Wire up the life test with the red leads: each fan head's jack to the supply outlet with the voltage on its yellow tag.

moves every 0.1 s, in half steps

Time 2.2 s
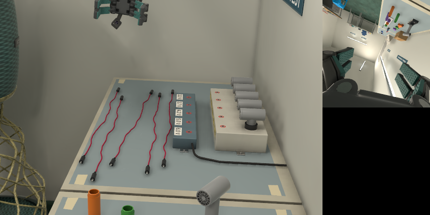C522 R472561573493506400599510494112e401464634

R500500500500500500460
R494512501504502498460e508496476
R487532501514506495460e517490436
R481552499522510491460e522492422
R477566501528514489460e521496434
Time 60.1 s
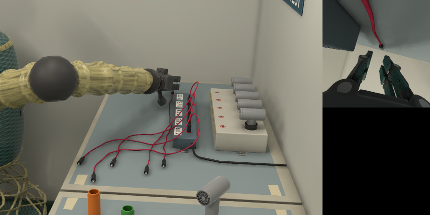C522 R513644674537529588408501538031e438593521

hold
hold
hold
hold
R501514506502496501500
R501526508502494501500
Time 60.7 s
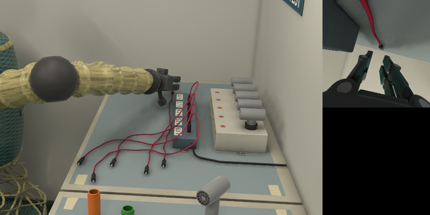C522 R513645675536529589407500538031e439594522

R501530508
R500524503
R500516500
R500510500
R499506502
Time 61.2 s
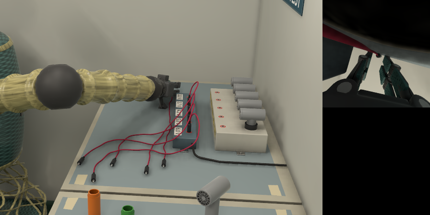C522 R514650675534529589407500536031e441599522

hold
hold
R499506502499500502490
R499506502499500502490
R499506502499500502490
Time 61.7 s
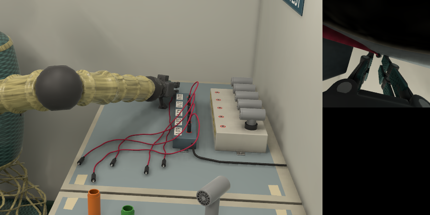C522 R514650675535529589407500536021e441599521

R499506502499500502479
hold
hold
hold
hold
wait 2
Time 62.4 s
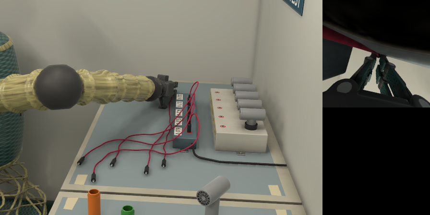C522 R514650675534529589407500536011e441599522

R499496502492494497500
R498486499488488493500
R498474499481482489500e468358571
R498468496478480486500e462358582
R498466493476478485500
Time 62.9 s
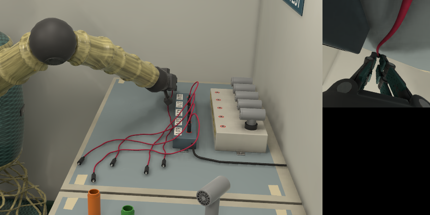C522 R513645674525538589403512522011e436573535

R496464495475476484500
R498464493475476484500
R499466492475476484500
R497466490475476484500
R497466490475476484500
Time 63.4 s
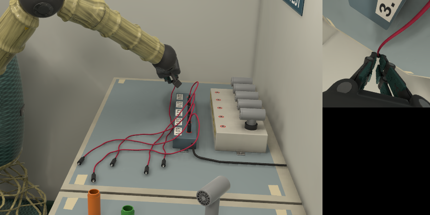C522 R513637672513554583404527498011e425548555

R496468492475476484500
R495468489475476484500
R497470488475476484500
R497470488475476484500
R498470486476476485500
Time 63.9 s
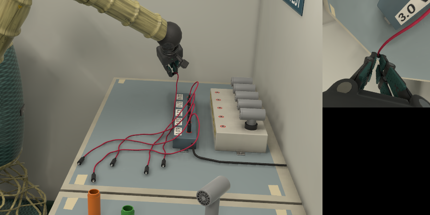C522 R512628668505572569414538467011e416536571

R498472486476476485500
R497472483476476482500
R497474483476476482500
R497474480475476484500
R498476479476478485500
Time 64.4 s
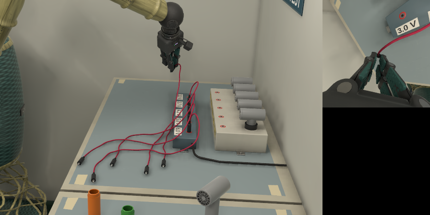C522 R511621662503585553430539441011e410530581

R499478477476478485500
R501480476475476484500
R502480474475476484500
R502482474475476484500
R506484472475476484500
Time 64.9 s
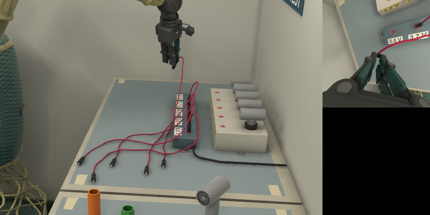C522 R511615655507594533451532419011e404526588

R509488472475476484500
R515492473475476484500
R519496474476476482500
R524502478477478483500
R527508480475478484500
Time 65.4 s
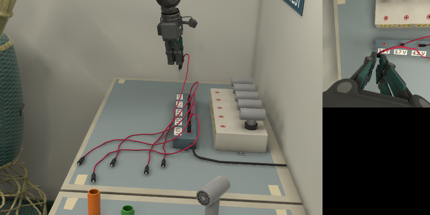C522 R516614649514598516472520406011e401524595

R529512484475476484500
R529516491475476484500
R525516493479480485500
R520514497482484487500
R511508498489490492500
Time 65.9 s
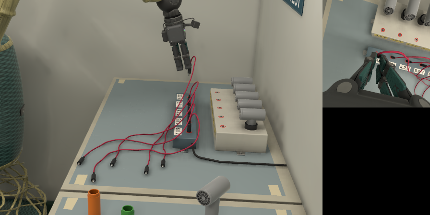C522 R523618646526596499493501400011e402524604

R506504499
hold
hold
hold
R499532504500498500500
R500564507
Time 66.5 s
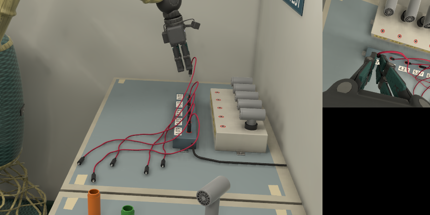C522 R523619646527596498494500400011e403525605

R502578507
R504566505
R500550503e521512498
R499536502e515508493
R497526500e508504499
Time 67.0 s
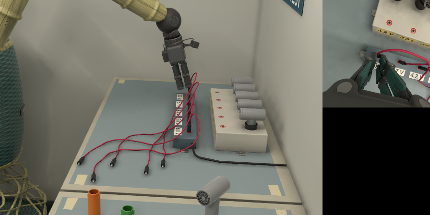C522 R524637647527596498495500400011e409528607

R499518502e506504502
R500520500e506504505
R501524498e509506504
R500532500502500501500e512508504
R500538500
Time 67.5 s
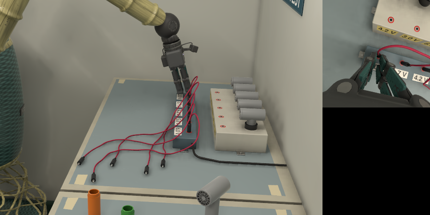C522 R524640647530596499495500400011e409528608

R500538500
R500536500
R500522500500498510500
R500510500
R500508500
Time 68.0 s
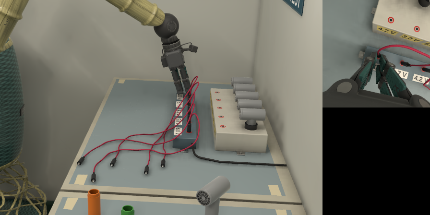C522 R524640647529596499495500400010e409528608

R499508502
hold
hold
R500506497505500504500
R498504493508500503500
R498504489510500503500
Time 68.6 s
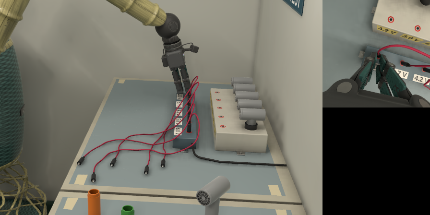C522 R524640646528596502495503400010e410529605

R499506492509500502500
R499508494
R500512497
R500518497
R500526497
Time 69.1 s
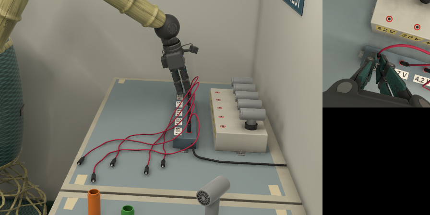C522 R524640645529596506496507400010e410528601

R500532500
R500532500
R500532500
R501530498
R503514500
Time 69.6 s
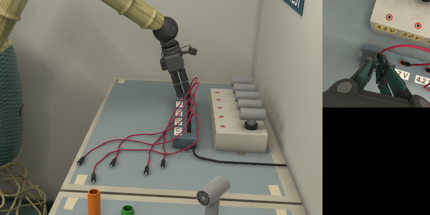C522 R523642645530595506496507400010e410528602

R503502500
R502498501
hold
hold
hold
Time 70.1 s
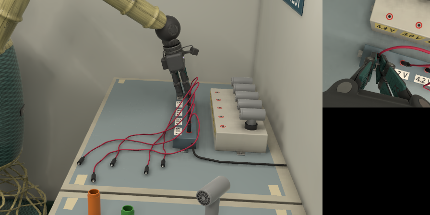C522 R523641645527596505495507400010e410529601

R500500500502500501521
hold
hold
hold
R497496500
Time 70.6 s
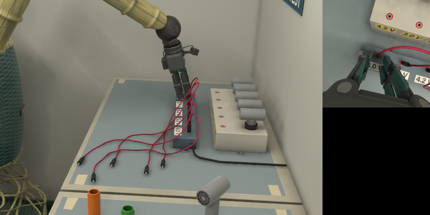C522 R523641645527596506495507400031e411529600

R488474496495494504500
R475450489489488512500
R457430474484482518500
R443428456482478521500
R436436435479476525500
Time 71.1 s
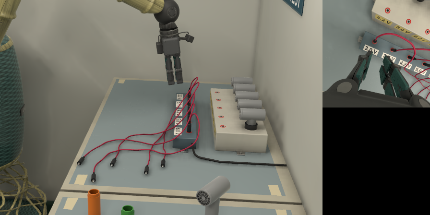C522 R515628640516599499507497400031e404526596

R434448424479474525500e469486455
R437464417478474526500e473490453
R436474411478476526500
R439482408478476526500
R439488408477476525500
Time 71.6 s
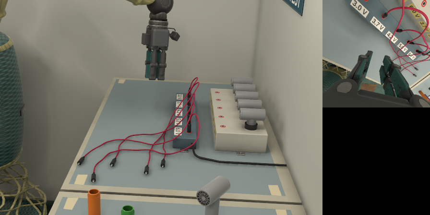C522 R498619618496598482532484407031e396522585

R443494406477476525500
R443498406477476525500e481496469
R445502405478476526500
R445506405478476526500
R445508405478476523500
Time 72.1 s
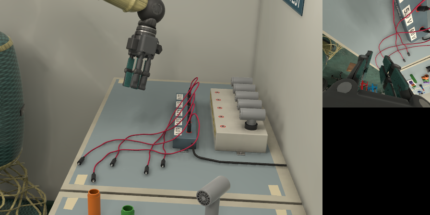C522 R482618590480589459558477422031e390521577

R447510407478474523500
R445512405478476526500e482498474
R449516408478476526500e483500475
R449520408477476525500e484500478
R447522409477474525500e484500481
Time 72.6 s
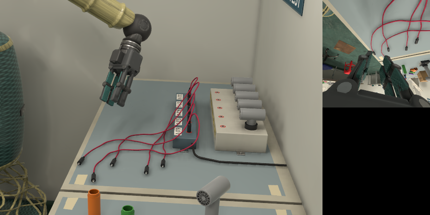C522 R467622566473574438578479441031e384521570

R446528411478474523500e486500482
R450536413478476523500e492500484
R452544417478476523500e502504487
R455554420478476526500e514506491
R458568429479476525500e533512499
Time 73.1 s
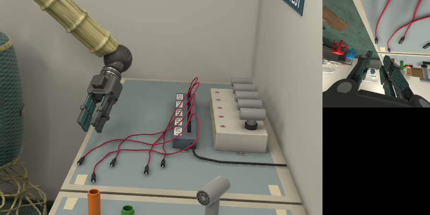C522 R454634544475555420593490464031e383521565

R465580442479476525500e552518506
R479576465480478520500e567522514
R489564485485482517500
R494542495493490510500
R497522498498496503500
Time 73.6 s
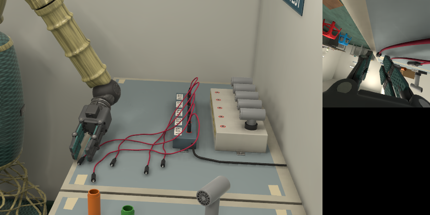C522 R450649537481541411598500479031e397526568

hold
hold
hold
R500504500
R500506497500498500500
R500500500500500500500
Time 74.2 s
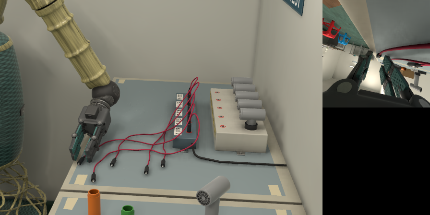C522 R450650537481540410598500480031e398526569

R501500498
hold
hold
R500500500500498500500
hold
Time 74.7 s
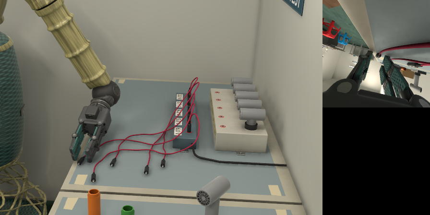C522 R451650537481540410598500480031e398526569

R498500499500498500469
hold
hold
hold
hold
hold
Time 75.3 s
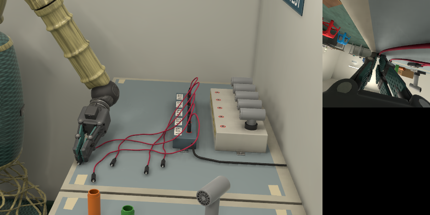C522 R450650536482540410598500480010e398526569

R502480504506506495500
R505458511512510487500
R510440520517516480500e432480475
R519434524517520477500e434484471
R529434524518522476500e445488474
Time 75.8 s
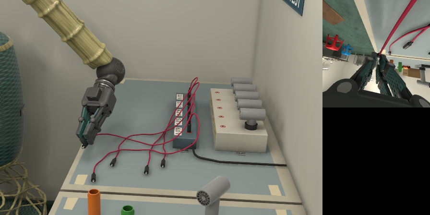C522 R454637540478554419594488467010e385522564

R537436524518520476500e457494474
R544442525521520475500e474514434
R551450525521522475500e489534400
R553458522521522475500e505538409
R557462524518522476500e510524450
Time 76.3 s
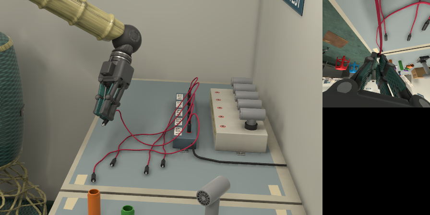C522 R467623547479573435581476446010e378527547

R560464527518520476500e514512481
R564470525519520474500e515508493
R565474523521520475500e518510493
R567478524521520475500e520510493
R569480524519520474500e522510494
